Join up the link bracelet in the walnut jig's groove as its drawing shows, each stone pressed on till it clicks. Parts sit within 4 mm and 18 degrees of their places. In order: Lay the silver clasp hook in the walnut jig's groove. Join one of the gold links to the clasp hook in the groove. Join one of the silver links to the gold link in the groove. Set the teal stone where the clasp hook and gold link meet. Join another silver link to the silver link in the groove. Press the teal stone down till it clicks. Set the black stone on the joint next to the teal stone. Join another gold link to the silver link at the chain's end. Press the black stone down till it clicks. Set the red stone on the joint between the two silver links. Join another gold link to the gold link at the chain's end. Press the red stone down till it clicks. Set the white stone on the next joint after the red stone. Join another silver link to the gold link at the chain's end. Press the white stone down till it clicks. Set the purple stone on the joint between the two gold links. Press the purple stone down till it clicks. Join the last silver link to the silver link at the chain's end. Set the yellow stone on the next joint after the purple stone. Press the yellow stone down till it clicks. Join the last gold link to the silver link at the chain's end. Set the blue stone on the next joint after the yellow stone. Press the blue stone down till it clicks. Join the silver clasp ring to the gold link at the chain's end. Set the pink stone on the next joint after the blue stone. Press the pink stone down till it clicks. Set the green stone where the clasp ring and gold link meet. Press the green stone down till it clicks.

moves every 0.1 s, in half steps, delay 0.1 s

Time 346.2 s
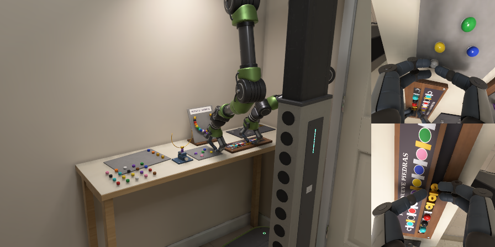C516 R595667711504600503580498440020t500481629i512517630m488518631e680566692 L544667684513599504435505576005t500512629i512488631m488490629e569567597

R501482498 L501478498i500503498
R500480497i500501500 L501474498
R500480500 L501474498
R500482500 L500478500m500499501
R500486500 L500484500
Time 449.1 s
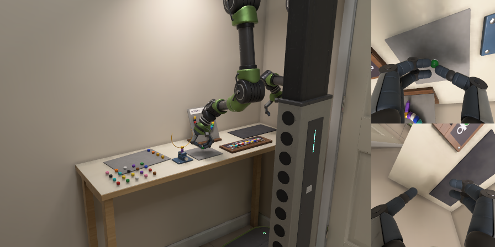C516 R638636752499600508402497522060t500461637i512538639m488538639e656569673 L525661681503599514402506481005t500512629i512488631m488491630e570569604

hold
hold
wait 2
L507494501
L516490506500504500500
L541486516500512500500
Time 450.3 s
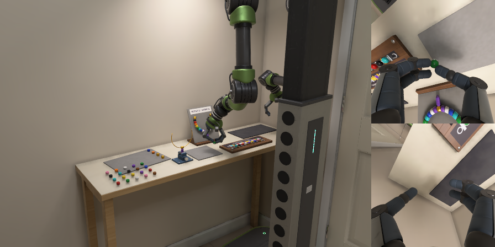C516 R638636751499600508402497522060t500461637i512538639m488538639e656569673 L544657690505599512400505503005t500512629i512488631m488491630e563569602

L663490574500550497500
L664494575500550497500
L664498575500552497500
L664500575500552497500
L660504574500550497500
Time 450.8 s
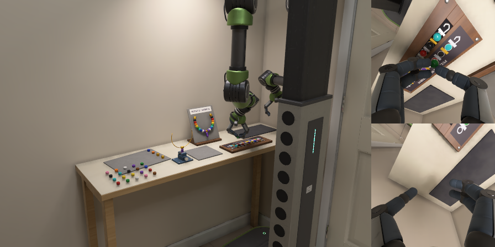C516 R638636752499600508402497522060t500461637i512538639m488538639e656569673 L580655707509599509408505540005t500512629i512488631m488491630e558571617

L656506573501548498500
L636508562501542498500
L610508550501534498500
L572510532498524499500
L540510518
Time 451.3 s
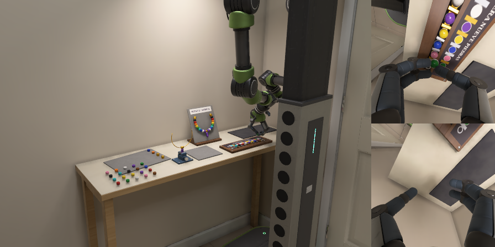C516 R639636752499600508402497522060t500461637i512538639m488538639e656569673 L609657721512599506425505567005t500512629i512488631m488491630e570571637

L516508506
L504504501501502498500
L501500498
hold
hold
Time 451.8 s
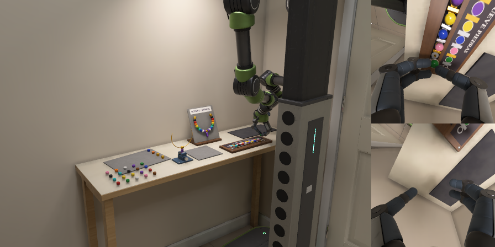C516 R638636752499600508402497522060t500461637i512538639m488538639e656569673 L613659722513599505429505570005t500512629i512488631m488491630e573570642

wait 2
L498504499
L498508499
L498514499
L500518497
L498520496
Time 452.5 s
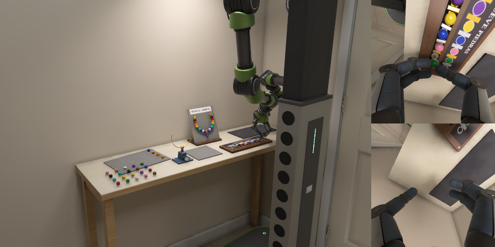C516 R638636752499600508402497522060t500461637i512538639m488538639e656569673 L613660722513599505429505570005t500512629i512488631m488491630e573570642

L500518497
L500514497
L500510497
L500506497
L500504500
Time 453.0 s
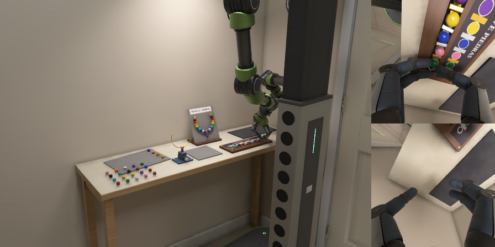C516 R639636752499600508402497522060t500461637i512538639m488538639e656569673 L613664722513599505428506570005t500512629i512488631m488491630e574569643

L500504500
hold
hold
L500500497
hold
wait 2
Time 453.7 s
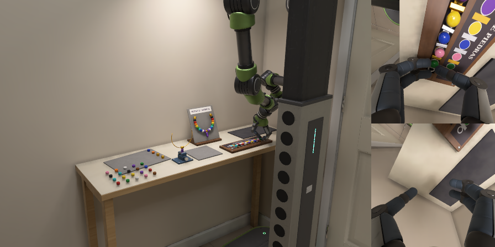C516 R639636752499600508402497522060t500461637i512538639m488538639e656569673 L613665722513599505428505570005t500512629i512488631m488491630e575569644

Lt500499500i500502499
Lt500499500i500501500
Lt500502500i500498500m500498500
Lt500503500i500497500m500497500
Lm500497500
Lm500497500
